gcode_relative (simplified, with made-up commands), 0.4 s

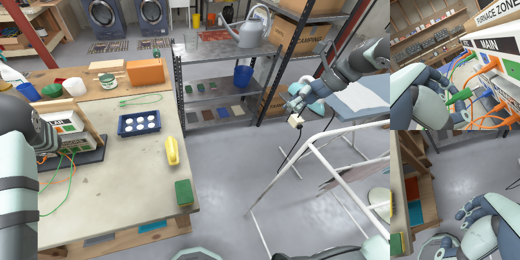R 462 -333 350, -19 80 -57, 59 -37 -72, 20, tips 14 17 91, 14 62 92, 5 37 62, -8 34 55. L 527 572 198, 41 44 -80, 13 -90 -42, 3, tips 14 -27 90, 15 -47 91, 5 -37 53, -8 -36 47. Base. Head -8 49. Camera 133 -12 677, 65 -10 -75, -15 -99 0

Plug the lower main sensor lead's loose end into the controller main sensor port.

T1 G91 G1 X0.0 Y0.0 Z0.0 A0.0 B0.0 C0.0 S19.8
T2 G91 G1 X18.7 Y1.4 Z0.4 A0.0 B0.1 C0.2 S0.0
